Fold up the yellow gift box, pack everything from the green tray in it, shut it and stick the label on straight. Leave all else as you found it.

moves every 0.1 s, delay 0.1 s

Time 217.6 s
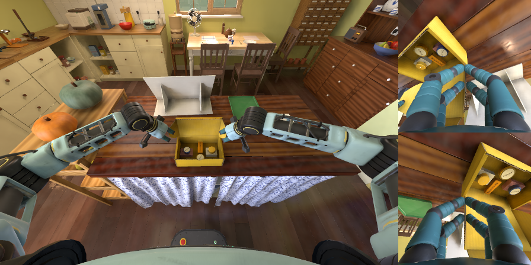C550 R535618345486588545406503465000t518494631i519507630m481509631r481493631e608563281 L465618347523589540417496556000t518506631i519492631m481493632r481510631e394575276 E500550

R499500497500503500500 L508500494501486499500t500495497i500508496m500509496r500493497
L512501493501481498500t500497498i500504497m500506497r500496498
R499500497500503500500 L513501493501480498500i500504498
R496500497501507501500 L513501493501479499500
R492501496501513502500 L513501494501479499500r500496498
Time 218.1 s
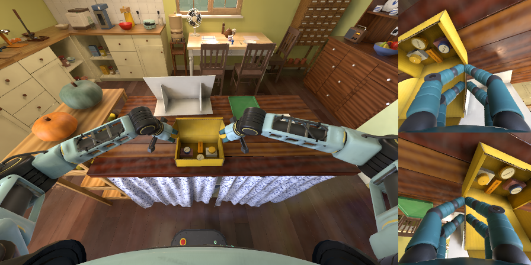C550 R535619345487588546405503468000t518494631i519507630m481509631r481493631e608563282 L469619346515588545406497535000t518505631i519493631m481494631r481510631e396577278 E500550

R488501495501518502500e485502513 L514501494501479498500m500504498
R486501495501520502500e481504515 L514501496501480498500
R485500497501521502500 L514500497501480498500
R485501498501521502500 L514500498501480498500
R486501498501521502500 L514501498501479498500t500498499
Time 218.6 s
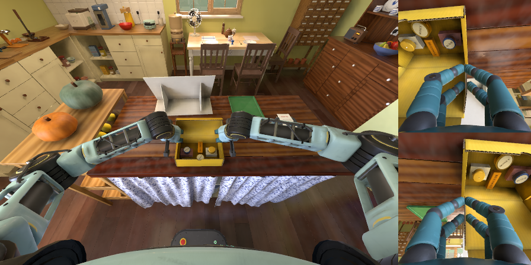C550 R530619344498587549400500496000t518494631i519507630m481509631r481493631e602565286 L474619344502587549400500504000t518505631i519493631m481494631r481510631e405582283 E500550

R487501499501519501500 L513501499501480498500
R491500499501513501500 L509500499501486499500
L505500500
hold
Li500503498
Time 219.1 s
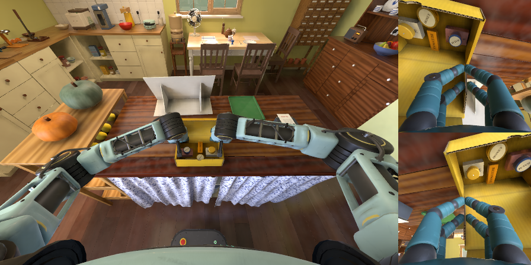C550 R526619344507587550401498517000t518494631i519507630m481509630r481493631e594568291 L478620344493587549402502482000t518506631i519493631m481494631r481510631e413585287 E500550

hold
R499501498501500500500 L500501498501500500500
R499506494506500500500 L500506494506500500500
R499511489512500500500 L500511489513500500500
R500515486517500500500 L500515485517501500500
R500517485519500500500 L499517485519501500500
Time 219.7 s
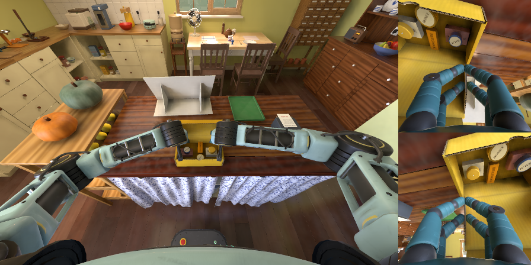C550 R526621342507583555401497517000t518494631i519507630m481509630r481493631e595569290 L478621343492583555402503482000t518505631i519492630m481494631r481510631e412586285 E500550

R501518486519499500500 L499518486519502501500
R502517487518497499500 L498518487518503501500
R503518489518495498500 L497518488518505502500
R504518490518494497500e504511492 L496519489517506503500
R505519490518493496500e502511493 L495519490517507504500
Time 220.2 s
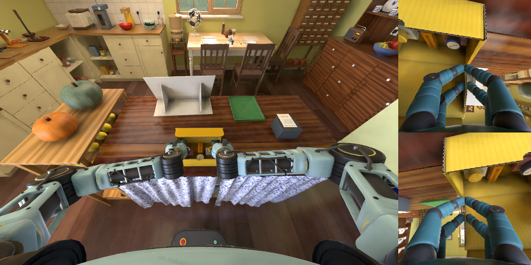C550 R527628337506562578401494512000t518494631i519507630m481509630r481493631e597576287 L478629337494562578401506488000t518505631i519492630m481494631r481510631e407591278 E500550

R504518492516493496500 L495519492516507504500
R503513494511495497500 L496514494512505503500
hold
R500502498502499500500
R500500499
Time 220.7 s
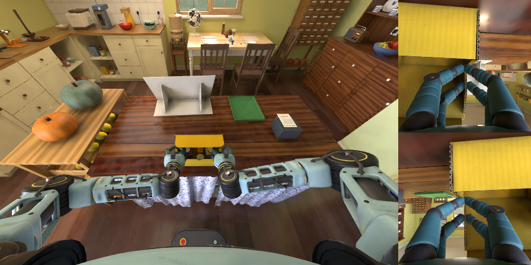C550 R528634335502547588400497504000t518494631i519507630m481509630r481493631e598579284 L476634335498547588400503496000t518505631i519492630m481494631r481510631e404593273 E500550

hold
Ri500497499
Rt500498499i500501499m500500499r500501499
Rt500491500i500508500m500506500r500493500
Rt500486500i500513500m500510500r500489500
Rt500488501i500512501r500489500
Rm500506501r500491500
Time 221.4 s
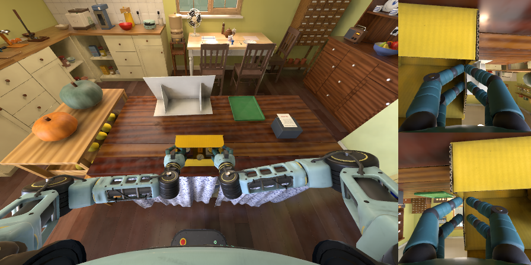C550 R528634335502547588400497504010t518486631i519513630m481513630r481488631e598579284 L476634335498547588400503496000t518505631i519492630m481494631r481510631e404593272 E500550

Rt500498500r500496500
Ri500501500r500499500
R500499499
R502496495500498498500t500501500i500499500
R504492490500496497500
R504488481500496497500
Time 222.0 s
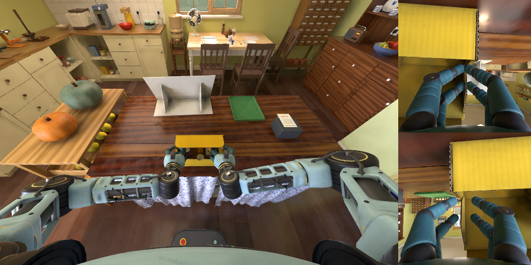C550 R528633335501547588400497503023t518480631i519520631m481519631r481480631e598579284 L476634335498547588400503496000t518505631i519492630m481494631r481510631e404593272 E500550

R506485475499498499500
R524486481492501500500
R543488494483503501500t500494500i500506500m500507500r500494500e538468477
R553489504477507502500t500482500i500518500m500518500r500482500
R550486507474511504500r500483500
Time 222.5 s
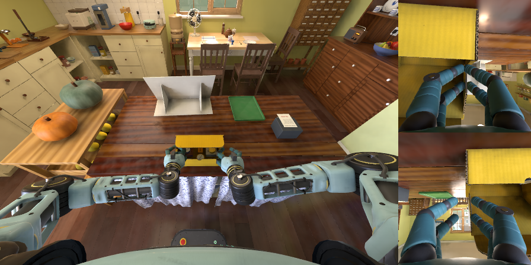C550 R536628328500555584400500501024t518480631i519520631m481520631r481480631e608573278 L476634335498547588400503496000t518505631i519492630m481494631r481510631e404593273 E500550

R533481508472520507500
R514476508470528509500
R501474509469534509500
R497473508469535509500e476485531
R496472508469536509500
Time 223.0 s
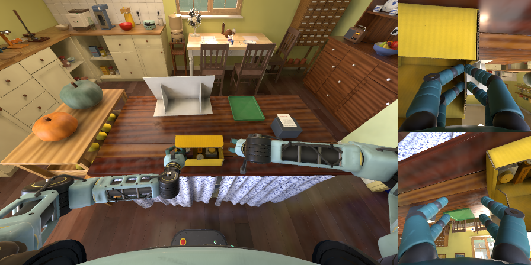C550 R549621331514584552406495533057t518463631i519536631m481536631r481463631e612562277 L476634335498547588400503496000t518505631i519492630m481494631r481510631e403593273 E500550

R496472508469536510500
R494472508469537510500
R489473509471538509500
R480475511474539507500
R469479512477539505500e458492526
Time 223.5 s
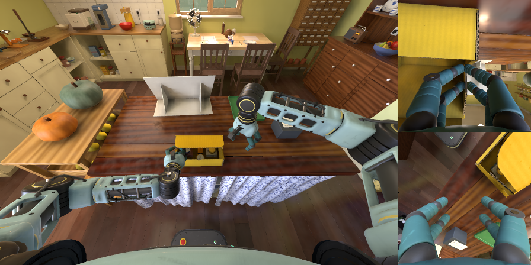C550 R547610333514599499437510577058t518463631i519537631m481537631r481463631e601558289 L476634335498547588400503496000t518505631i519492630m481494631r481510631e404593272 E500550

R455483513483538502500e450486527
R445488513489535498500
R443497511494530496500
R448507507496524496500
R462518502499515497500
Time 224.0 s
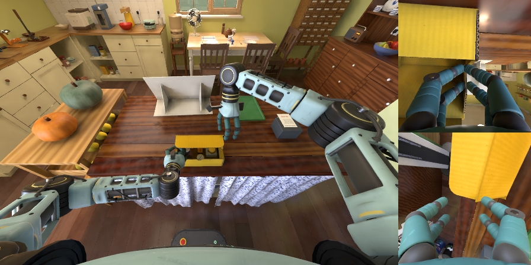C550 R528603339502595469486531594058t518463631i519537631m481537631r481463631e579554300 L476634335498547588400503496000t518505631i519492630m481494631r481510631e404593272 E500550

R476523499500507499500 Lt500499499
R489519498 Lt500502499i500500499m500500499r500499499
Lt500509500i500493500m500492500r500505500
Lt500513501i500488501m500487501r500508501
Lt500512501m500488501r500508500
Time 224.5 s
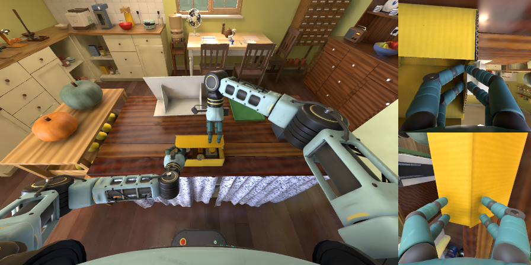C550 R517610339500594466500534594058t518463631i519537631m481537631r481463631e570558302 L476634335498547588400503496001t518508630i519491630m481493630r481511631e404593272 E500550

Lr500506500
Lt500502500i500497500r500503500
hold
L500499498
L499496495500502502500
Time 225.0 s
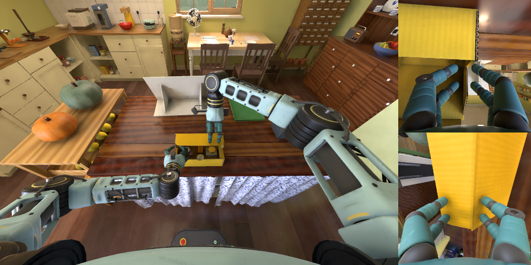C550 R517610339500594467500533594058t518463631i519537631m481537631r481463631e570558301 L476634335498547588400503496023t518519631i519481631m481481631r481519631e404593272 E500550

L497492491500504503500e492492501
L497487481500504503500
Rm500501499 L495485474499502502500
L481486480493499500500
L463489492486498499500
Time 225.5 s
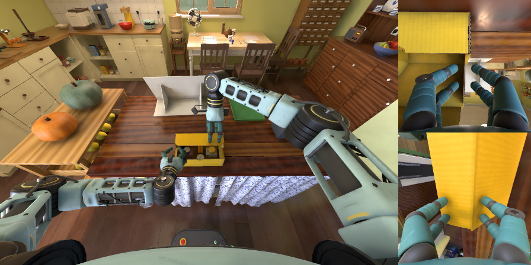C550 R517610339500594467500533594058t518463631i519537631m481537631r481463631e570558301 L474630328500548588400500500023t518519631i519481631m481481631r481519631e401591271 E500550

L450491502480497498500
L447492505480497498500
Rm500499501 L463494503485497498500
R501500498 L482496501
hold
